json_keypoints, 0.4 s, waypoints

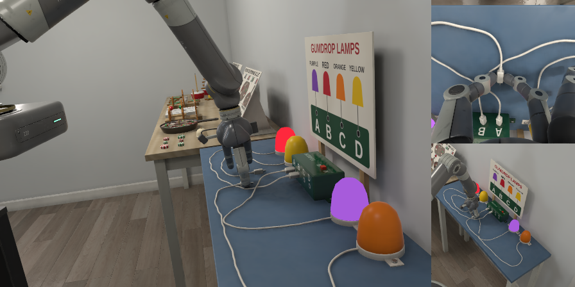R 576 277 24, 10 -3 -99, -13 99 -4, 11, tips 0 -25 176, 30 121 160, 0 10 178, -30 124 158. Camera 640 -732 400, -13 96 -25, 99 10 -12
{"arm": {"points": [563.7, 280.0, 143.3, 577.7, 261.1, 24.6, 573.7, 292.3, 23.3], "thumb": [0.0, -24.6, 175.8], "index": [30.3, 120.8, 160.5], "middle": [0.0, 10.1, 177.9], "ring": [-30.3, 124.0, 157.7]}}

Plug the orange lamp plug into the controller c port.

{"arm": {"points": [561.8, 278.3, 137.4, 574.1, 265.5, 18.3, 571.6, 285.3, 17.6], "thumb": [0.0, 6.9, 161.5], "index": [30.3, 111.5, 167.6], "middle": [0.0, -31.9, 149.6], "ring": [-30.3, 112.9, 166.5]}}
